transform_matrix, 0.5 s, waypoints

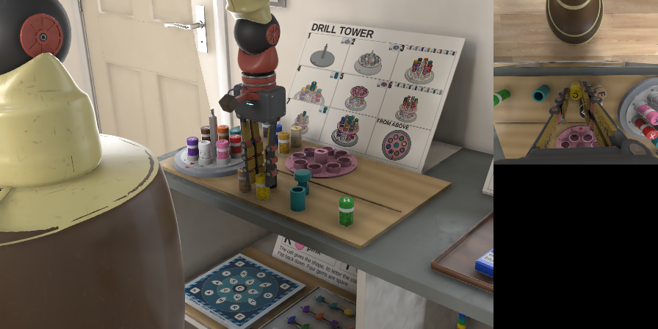R 474 14 61, -1 0 -100, -5 100 0, 25. Base. Camera -297 -745 550, 64 66 -40, 71 -71 -5
matrix: -0.999 -0.046 -0.006 0.474 -0.046 0.999 0.000 0.014 0.006 0.000 -1.000 0.061; gripper: 0.025
base: 0.000 0.000 0.000

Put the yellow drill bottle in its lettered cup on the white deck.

matrix: -0.998 -0.063 -0.002 0.476 -0.063 0.998 -0.001 0.026 0.002 0.000 -1.000 0.132; gripper: 0.017
